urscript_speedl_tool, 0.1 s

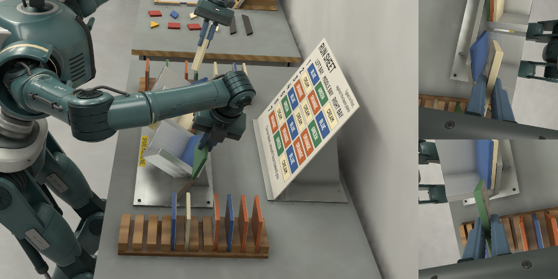R 43 752 1152, -26 90 35, 97 26 5, 9. L 33 724 1671, -27 87 -42, -95 -31 -4, 9. Base. Camera 982, 4 54 84, 100 -7 0

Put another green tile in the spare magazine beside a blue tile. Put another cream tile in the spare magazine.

speedl(in_tool([0.121, -0.012, 0.015, 0.31, 0.44, 0.21]), a=5) # right
rq_move(254) # right
speedl(in_tool([0.196, 0.012, 0.124, -0.25, 0.46, -0.16]), a=5) # left
rq_move(255) # left
set_base([0.000, 0.000, 0.00])
